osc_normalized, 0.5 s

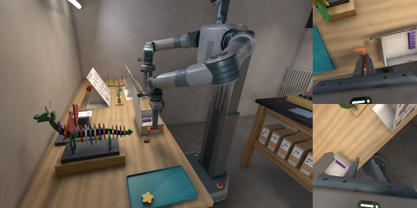R 478 -221 1092, 0 0 -100, -82 -57 0, 44. L 552 241 993, 0 1 -100, -9 -100 -1, 9. Base. Camera 786 983 1478, -28 -87 -40, -96 29 4

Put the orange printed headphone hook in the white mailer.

[0.000, -0.002, -0.001, 0.000, 0.000, 0.000, 0.31, 0.021, -0.691, 0.030, 0.001, -0.007, 0.179, 1.00, 0.000, 0.000, 0.000]
